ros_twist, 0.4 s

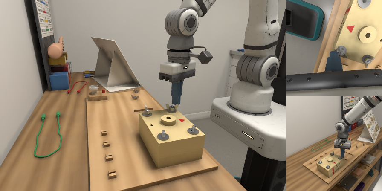R 428 53 114, 0 0 -100, 92 40 0, 0. Camera 692 520 328, -30 -89 -35, -95 32 0

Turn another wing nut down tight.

twist: {linear: {x: 0.041, y: 0.066, z: 0.000}, angular: {x: -0.01, y: 0.01, z: 0.34}}
gripper: {position: 0.000}
